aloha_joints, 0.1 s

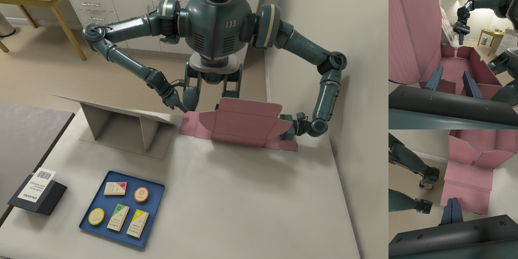R joints 95 57 -114 128 -84 42 -53, 339 -102 49, -1 55 -83, 91 36 22, 0. L joints 38 71 -59 89 158 -73 65, 400 252 76, -3 -98 -20, -99 6 -14, 48. Torso joints 331. Base. Camera 891 44 738, -54 -10 -83, -16 99 -1
[0.665, 1.238, -1.033, 1.553, 2.760, -1.269, 1.134, 0.43, 1.661, 1.003, -1.990, 2.232, -1.459, 0.736, -0.930, 0.00, 0.331, 0.000, 0.000, 0.000]

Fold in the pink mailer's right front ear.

[0.664, 1.237, -1.034, 1.551, 2.758, -1.268, 1.132, 0.43, 1.637, 1.060, -1.983, 2.248, -1.478, 0.783, -1.355, 0.05, 0.331, 0.000, 0.000, 0.000]
